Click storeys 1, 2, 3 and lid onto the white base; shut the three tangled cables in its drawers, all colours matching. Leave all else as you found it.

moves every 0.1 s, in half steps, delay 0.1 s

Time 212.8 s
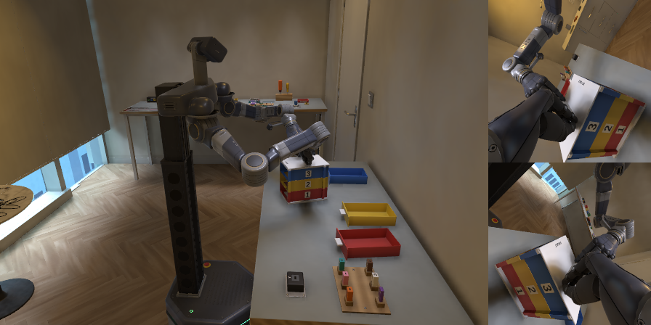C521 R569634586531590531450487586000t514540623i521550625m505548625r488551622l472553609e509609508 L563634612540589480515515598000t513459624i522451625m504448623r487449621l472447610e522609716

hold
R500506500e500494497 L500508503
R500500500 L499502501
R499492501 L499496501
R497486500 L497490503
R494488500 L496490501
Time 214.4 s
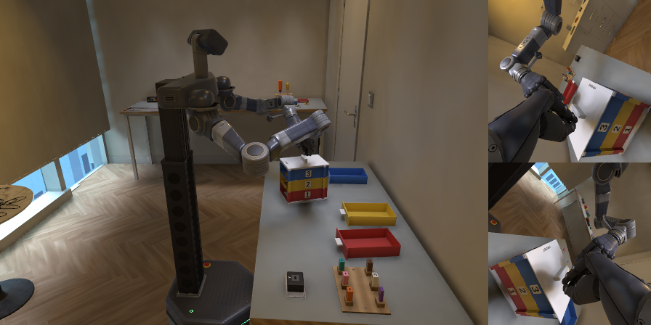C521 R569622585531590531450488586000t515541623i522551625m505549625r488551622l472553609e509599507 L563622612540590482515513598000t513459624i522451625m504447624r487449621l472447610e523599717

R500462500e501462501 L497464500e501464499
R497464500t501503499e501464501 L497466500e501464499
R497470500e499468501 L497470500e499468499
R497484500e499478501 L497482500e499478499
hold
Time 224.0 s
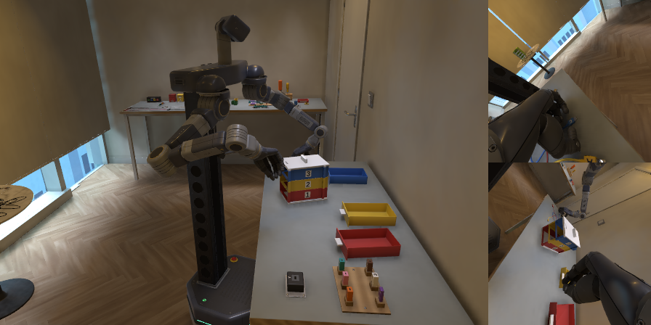C521 R524620518544590495536487592000t515542624i521551626m505550625r488551622l472553609e429602518 L578682699500600500597500476016t517475606i517431608m506457574r490460566l478461560e551592724

hold
hold
Lt500496500i500504500
Lt500495500i500505500
hold
Li500505500
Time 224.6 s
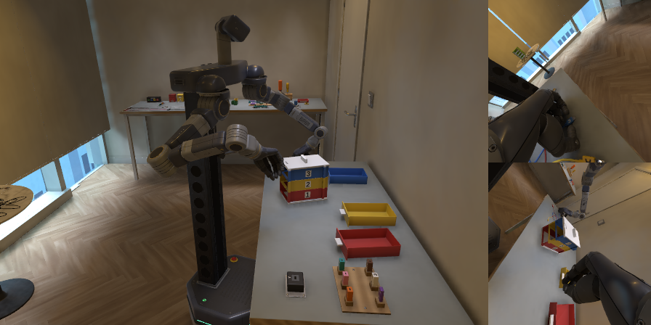C521 R524620518544590495536487592000t515542624i521551626m505550625r488551622l472553609e429602518 L578683699500600500597500476011t517472606i517435608m506457574r490460566l478461560e551592724

Li500505500
Lt500499500i500505500
Lt500497500i500505500
Lt500496500i500505500
Lt500496500i500505500
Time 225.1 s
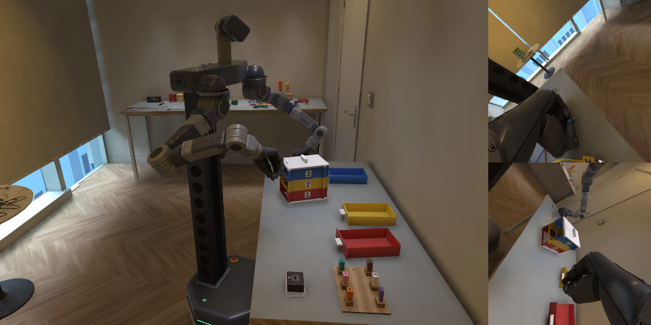C521 R524620518544590495536487592000t515542624i521551626m505550625r488551622l472553609e429602518 L578683699500600500597500476006t517469606i518440608m506457574r490460566l478461560e551592724

Lt500497500i500505500
Lt500497500i501505500
Lt500500499i500502499
Lt501497497i501504496m500500498r500500498l501500498
Lt501494496i501507495m500500497r500500497l501500497
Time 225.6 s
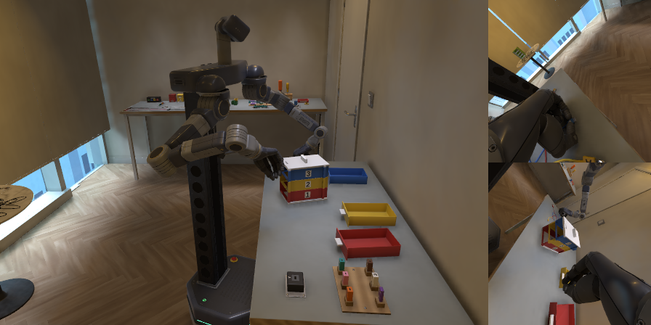C521 R524620518544590495536487592000t515542624i521551626m505550625r488551622l472553609e429602518 L578683699500600500597500476001t517467607i519445609m506457574r490460566l478461560e551592724

Lt501492496m500500497
Lt501492496i502508496m500500497r500500497l501500497
Lm500500497r500500497
Lm500500497l501500497
Lm500500497r500500497
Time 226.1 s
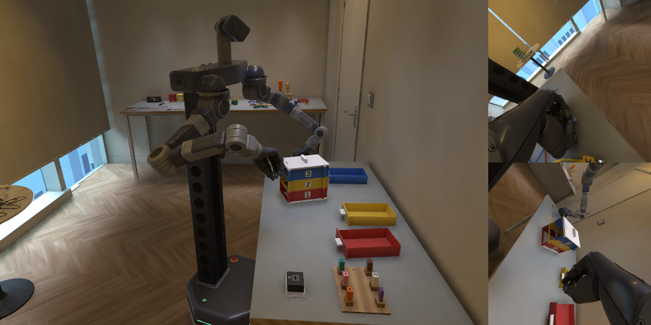C521 R524620518544590495536487592000t515542624i521551626m505550625r488551622l472553609e429602518 L578683699500600500597500476000t517466607i520445608m506457569r490460562l479461556e551592724

L499498501
L499486501m500500497r500499497l500500498
L499472499
L499468499500498500500m500500497l500499498
L497468500500494500500m500499498r499499498
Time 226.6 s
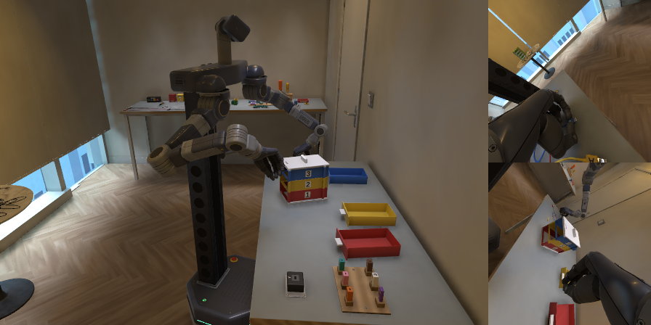C521 R524620518543590495536487592000t515542624i521551626m505550625r488551622l472553609e429602518 L578680699500600500597500476000t517466607i520445608m506457565r491459558l479461553e550591725

L497464500500484503500
L499460499497476506500
L500456497496470507500m500499499r500498499l500499500e493486510
L499450496496466507500e491484511
L497448494497466508500e487484512
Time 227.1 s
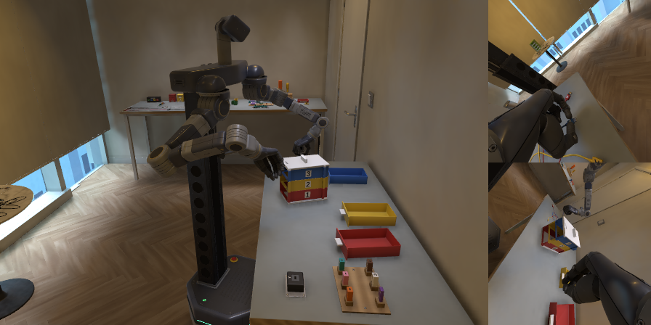C521 R524620518543590495536487592000t515542624i521551626m505550625r488551622l472553609e429602518 L578668698496600498600504496001t517466607i520445608m506455563r490458556l479459551e548587727

L496450496497466508500l500499499e490476512
L497450497496464507500e491466514
L499448496496464507500e485472514
L497450494496466507500
L496450496496466507500
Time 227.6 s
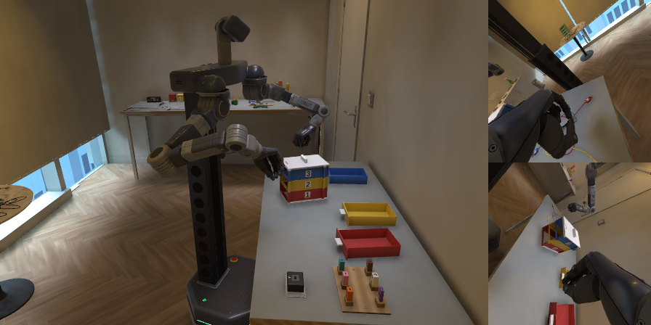C521 R524620518543590495536487592000t515542624i521551626m505550625r488551622l472553609e429602518 L578654696491599492595511530001t517466607i520445608m506455563r490457556l478458551e545580731

L496450496497466508500
L497448497497466508500
L497448497497466506500t502492496i500508496
L497450494497466506500
L497450494496464507500
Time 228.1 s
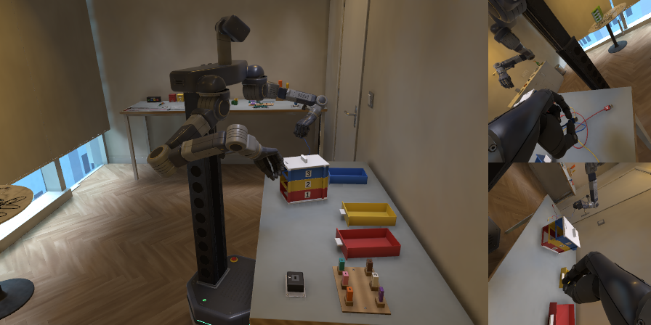C521 R524620518543590495536487592000t515542624i521551626m505550625r488551622l472553609e429602518 L577639695488598485579518558001t518466607i520445609m506455563r490457556l478458551e538578735

L496450496496464507500
L494450497497466508500
L496448496497466508500e466484510
L497448497496466507500e466478510
L497446497496466507500
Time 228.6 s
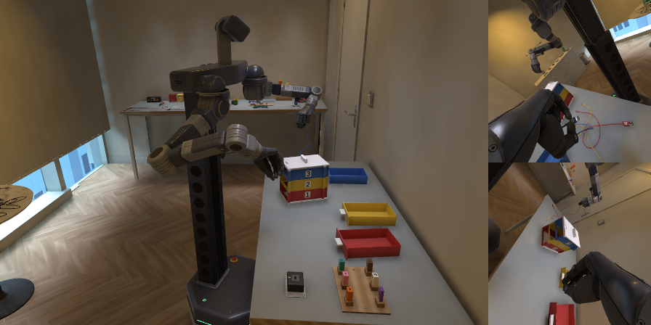C521 R524620518543590495536487592000t515542624i521551626m505550625r488551622l472553609e429602518 L577625693487597478553526581001t519466607i519445609m506455563r490457556l478458551e529575738

L496434496493464504500
L495424494492468500500
L495440494493478498500e472566493
L494462497497484500500e491614481
L497474503497486500500e496572484
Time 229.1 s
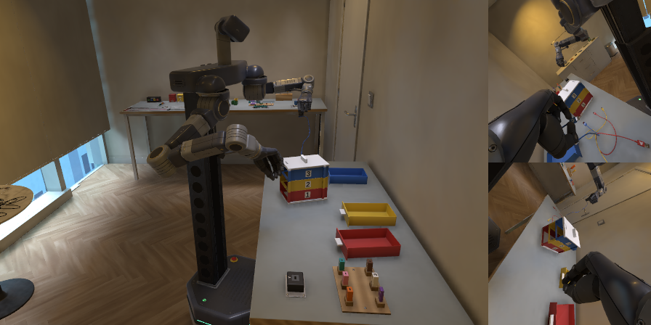C521 R524620518544590495536487592000t515542624i521551626m505550625r488551622l472553609e429602518 L576608691493595469529531590001t519466607i519445609m506455563r490457556l478458551e518577739

L499474501497488500500e497530491
L496472498497490500500e499524493
L496470498497490500500e500526492
L494452497496480501500e503530489
L496428496494470500500e500530489
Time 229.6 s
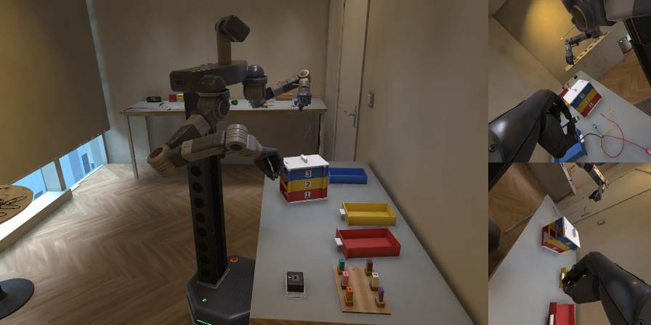C521 R524620518544590495536487592000t515542624i521551626m505550625r488551622l472553609e429602518 L576600691496594467518534593001t519466607i519445609m506455563r490457556l478458551e518590736

L494414497493466498500e503520492
L493412496490466498500e504510496
L493414496490466498500e504502499
L493414496492466500500e506492503
L495412494492466500500e505484506
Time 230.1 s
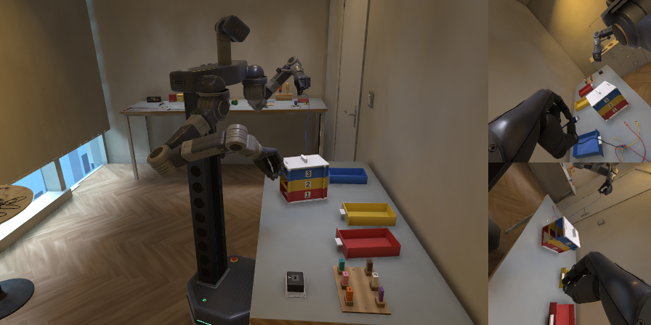C521 R524620518544590495536487592000t515542624i521551626m505550625r488551622l472553609e429602518 L576576690510591461488540591001t519466607i519445609m506455563r490457556l478458551e518595734

L495412494492466500500e505478509
L495414494492466500500e512476508
L496414490492466500500e527476505
L501418483492466500500e534472504
L505424476492466500500e538472503
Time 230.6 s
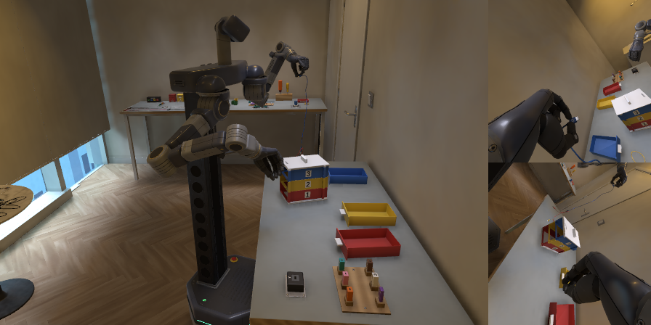C521 R524620518544590495536487592000t515542624i521551626m505550625r488551622l472553609e429602518 L576552688523588460459547579001t519466607i519445609m506455563r490457556l478458551e522588736

L515428464493472498500e554464499
L525432447496482498500e558448498
L535444432497490500500
L543458419500494500500
L547476413500496500500
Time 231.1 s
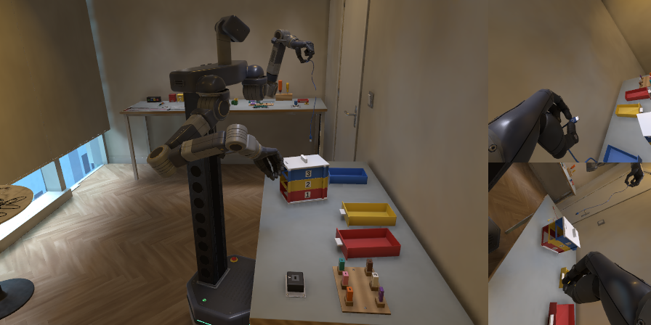C521 R524620518544590495536487592000t515542624i521551626m505550625r488551622l472553609e429602518 L583534674531587461445550567001t519466607i519445609m506455563r490457556l478458551e536575736

L548492411499496499500e543464485
Re503502500 L548510411499494499500e539476483
L547524413e540486482
L544532418499496499500
L541536426499496499500
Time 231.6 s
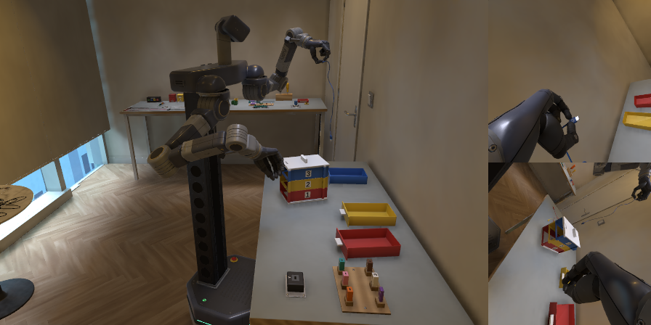C521 R524620518543590495536487592000t515542624i521551626m505550625r488551622l472553609e429602518 L597535649533587463443550565001t519466607i519445609m506455563r490457556l478458551e548565731

L530530444
L518520464500498500500
L509510483t499492495
L502504496
hold
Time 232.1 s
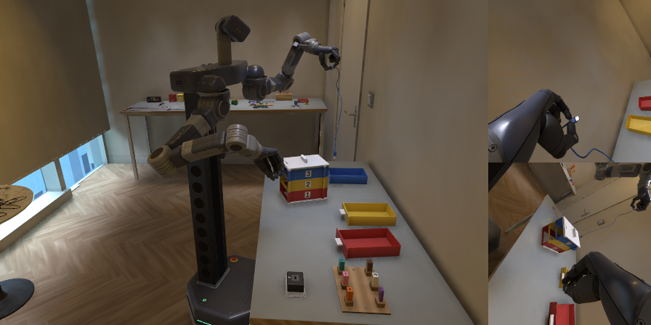C521 R524620518543590495536487592000t515542624i521551626m505550625r488551622l472553609e429603518 L604541637533587463441550564001t519466607i519445609m506455563r490457556l478458551e556564726

hold
hold
hold
hold
hold
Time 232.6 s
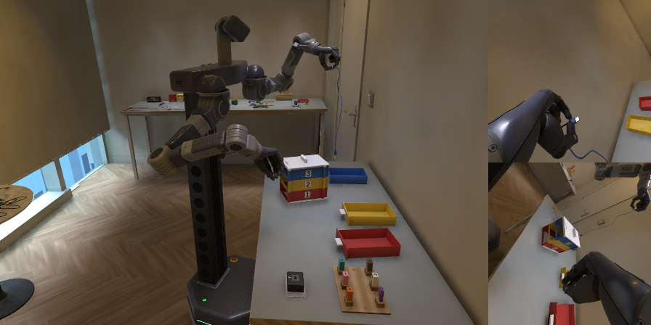C521 R524620518544590495536487592000t515542624i521551626m505550625r488551622l472553609e429603518 L604541637534587463441550564001t518466607i519445609m506455563r490457556l478458551e556565726

hold
hold
hold
hold
hold
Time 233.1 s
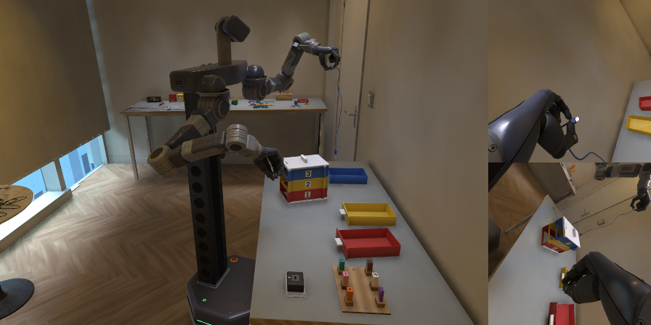C521 R524620518544590495536487592000t515542624i521551626m505550625r488551622l472553609e429603518 L604541637534587463441550564001t518466607i519445609m506455563r490457556l478458551e556565726

hold
hold
hold
hold
Li502509494
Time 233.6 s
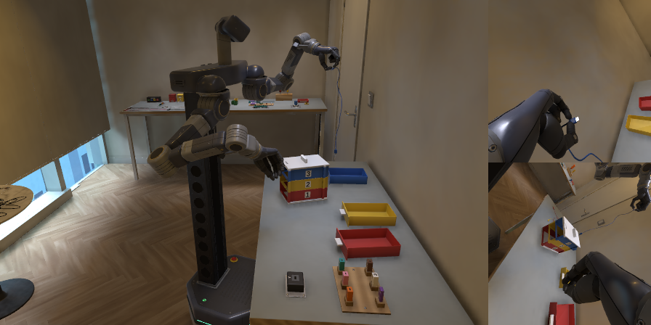C521 R524620518544590495536487592000t515542624i521551626m505550625r488551622l472553609e429603518 L604541637534587463441550564001t518466607i519445609m506455563r490457556l478458551e556565726

hold
hold
hold
hold
hold
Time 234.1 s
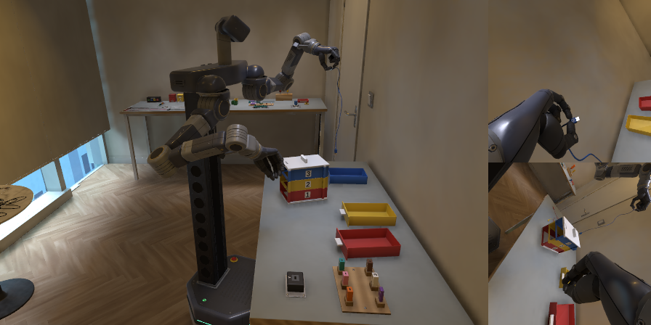C521 R524620518544590495536487592000t515542624i521551626m505550625r488551622l472553609e429603518 L604541637534587463441550564001t518466606i520445609m506455563r490457556l478458551e556565726

hold
hold
hold
hold
hold
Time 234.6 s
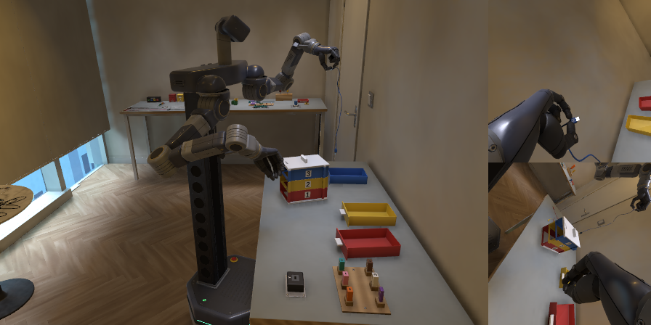C521 R524620518544590495536487592000t515542624i521551626m505550625r488551622l472553609e429603518 L604541637534587463441550564001t518466606i520445609m506455563r490457556l478458551e556565726

hold
hold
Lt500493497
hold
hold
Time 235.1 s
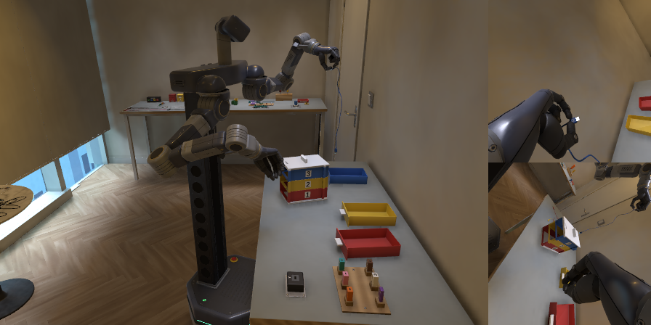C521 R524620518544590495536487592000t515542624i521551626m505550625r488551622l472553609e429603518 L604541637534587463441550564001t518466607i520445609m506455563r490457556l478458551e556565726

hold
hold
hold
hold
hold
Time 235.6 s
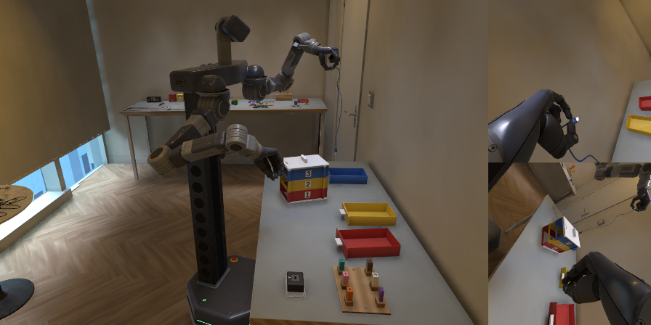C521 R524620518544590495536487592000t515542624i521551626m505550625r488551622l472553609e429603518 L604541637534587463441550564001t518466607i520445608m506455563r490457556l478458551e556565726

hold
hold
hold
L496522501e490514510
L494544503
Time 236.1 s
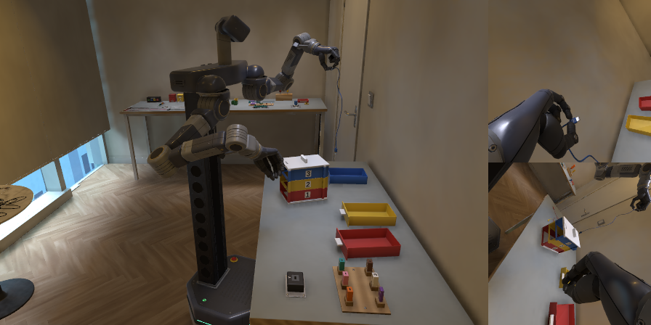C521 R524620518544590495536487592000t515542624i521551626m505550625r488551622l472553609e429603518 L604542637534587463441550564001t518466607i520445608m506455563r490457556l478458551e556565726

L493556504499500499500
L493562504
L493566504
L493566504e473550503
L491564503
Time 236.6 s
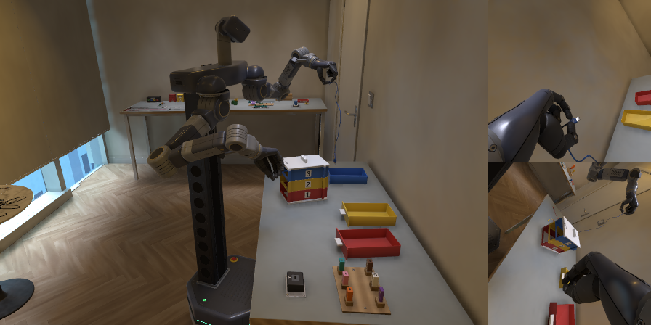C521 R524620518543590495536487592000t515542624i521551626m505550625r488551622l472553609e429603518 L603559638534586463441550564001t518466607i520445608m506455563r490457556l478458551e551578728

L490566501
L489566502
L494562505t500492496e466552496
L518556511
L545550519503500500500
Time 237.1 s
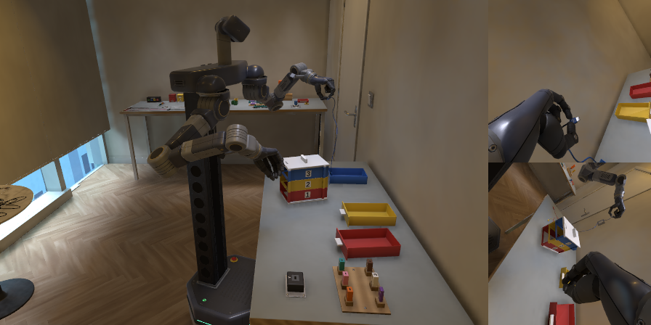C521 R524620518544590495536487592000t515542624i521551626m505550625r488551622l472553609e429603518 L602577638534586463442551564001t518466607i520445608m506455563r490457556l478458551e542594728

L564544522503502503500
L573540522503504503500
L573540525
L571540527503502500500e516506488
L568544527504506502500e519502488
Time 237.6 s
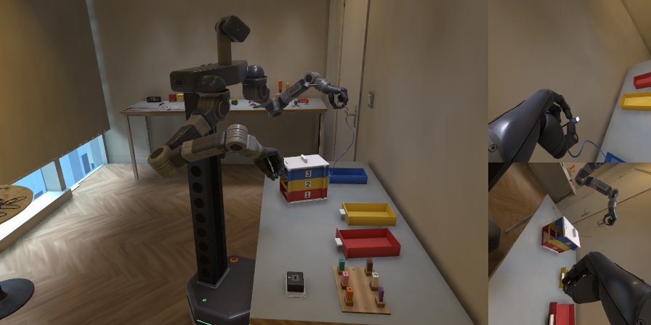C521 R524620518543590495536487592000t515542624i521551626m505550625r488551622l472553609e429603518 L621590644532588464442548566001t518466607i520445608m506455563r490457556l478458551e543602724

L566548526504510502500e523506484
L563554526503512503500e525508480
L561556528501512501500e526506478
L558558528503512500500
L551560526506514500500
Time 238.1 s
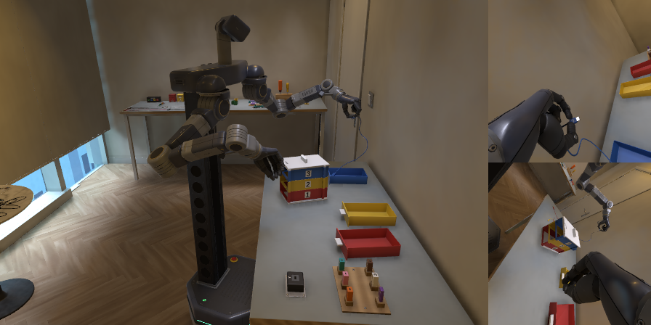C521 R524620518544590495536487592000t515542624i521551626m505550625r488551622l472553609e429602518 L639605652526589463448545573001t518466607i520445608m506455563r490457556l478458551e549603719

L526556514508520503500
L499550501511526503500
L471540489513530502500
L451532480514532503500
L443530477515534505500t501492495i500508495e506494500
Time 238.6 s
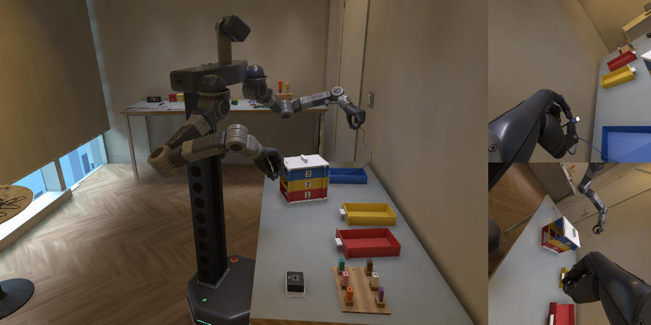C521 R524620518543590495536487592000t515542624i521551626m505550625r488551622l472553609e429603518 L642618653516593466464538585001t518466607i520445608m506455563r490457556l478458551e556603714

L440532479514534506500e504494502
L441536487513534505500e501500499
L441542492513534502500e499504499
L442550502513536499500
L442556511513536499500
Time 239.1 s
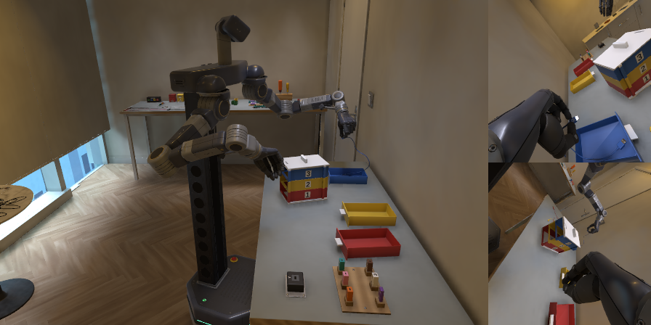C521 R524620518543590495536487592000t515542624i521551626m505550625r488551622l472553609e429603518 L624630649502597477497523597001t519466607i519445608m506455563r490457556l478458551e556603714

L444558514513534499500
L446558515513534499500
L446558518513534499500e490506504
L447556519513534499500
L451552527513530496500
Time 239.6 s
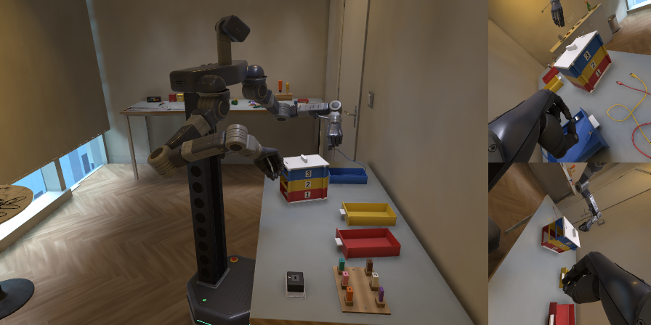C521 R524620518543590495536487592000t515542624i521551626m505550625r488551622l472553609e429603518 L608647653498599489530511595001t519466607i519445608m506455563r490457556l478458551e552607714

L455546531512526495500
L456542535512526495500
L456542538512526495500
L458542540512526495500e475500515
L460538540510524496500
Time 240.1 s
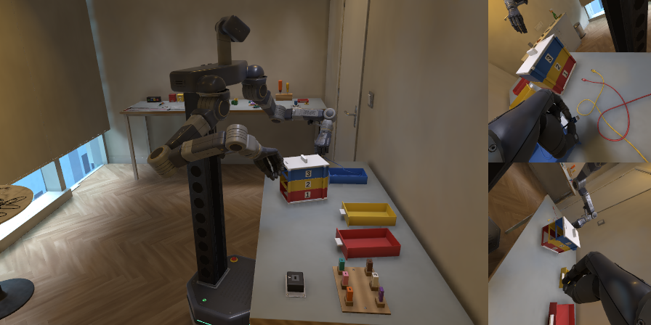C521 R524620518544590495536487592000t515542624i521551626m505550625r488551622l472553609e429603518 L596660663502600500554499584001t519466607i519445608m506455563r490457556l478458551e546610716

L469530531507518496500
L478522520506514497500
L487512512
L494502503501502499500
hold
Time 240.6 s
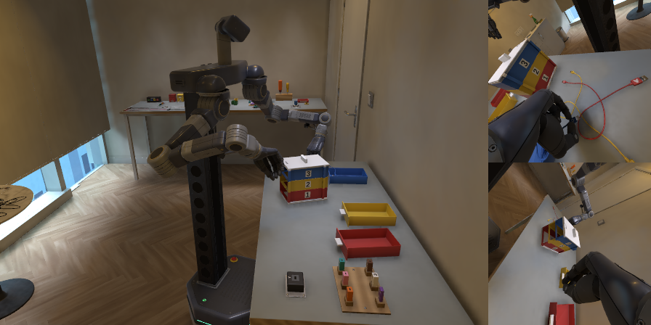C521 R524620518544590495536487592000t515542624i521551626m505550625r488551622l472553609e429603518 L590667669505600505564493576001t519466607i519445608m506455563r490457556l478458551e541610719

hold
hold
hold
Lt499492495
hold
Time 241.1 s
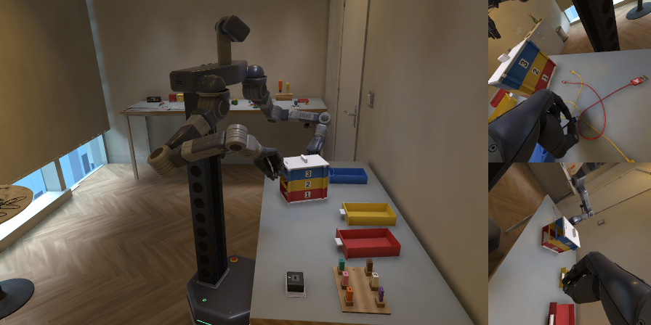C521 R524620518544590495536487592000t515542624i521551626m505550625r488551622l472553609e429603518 L590667669505600505564493576001t519466607i519445608m506455563r490457556l478458551e541610719

hold
L506498500501504499500
L518498499503512497500
L534496498504520493500
L548494499509526489500
